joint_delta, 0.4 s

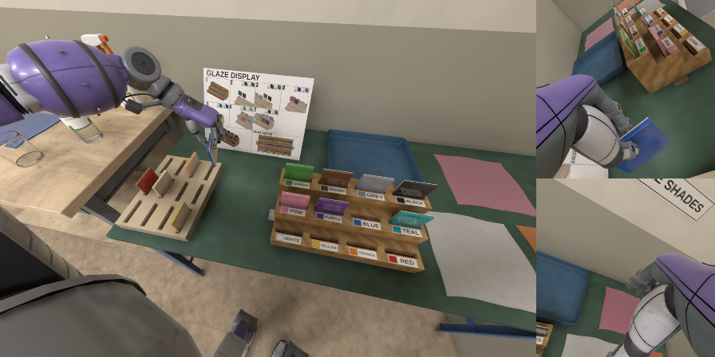R joints 132 52 -57 88 -102 108 -149, 502 -288 541, 0 0 -100, 100 0 0, 96, tips 15 -12 123, 21 106 124, 4 106 125, -13 107 122. L joints 97 88 -83 99 121 -61 -64, 419 376 190, 3 0 -100, -43 90 -1, 3, tips 16 -36 124, 21 -54 126, 4 -54 125, -13 -51 121. Torso joints 463. Base. Head 28 52. Camera 138 35 543, 54 29 -79, 47 -88 0

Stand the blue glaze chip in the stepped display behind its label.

L512509540700314603870497t501479491i499514494m500504499r501502499 B500500500 E499500
